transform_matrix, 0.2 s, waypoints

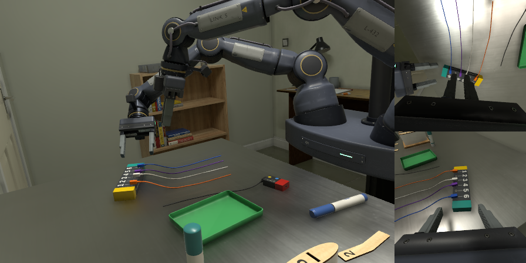R 656 -287 54, 29 75 -60, 94 -35 1, 76. L 589 -167 162, 24 -10 -97, 19 98 -6, 15. Camera 810 555 329, -38 -89 -27, -91 41 -9
right matrix: 0.205 0.935 0.289 0.656 0.561 -0.354 0.748 -0.287 0.802 0.009 -0.597 0.054; gripper: 0.076
left matrix: -0.952 0.191 0.239 0.589 0.171 0.980 -0.103 -0.167 -0.254 -0.057 -0.966 0.162; gripper: 0.015

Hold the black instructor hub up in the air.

right matrix: 0.225 0.924 0.311 0.659 0.547 -0.384 0.744 -0.287 0.806 0.003 -0.592 0.051
left matrix: -0.952 0.191 0.239 0.589 0.170 0.980 -0.103 -0.167 -0.254 -0.057 -0.966 0.162
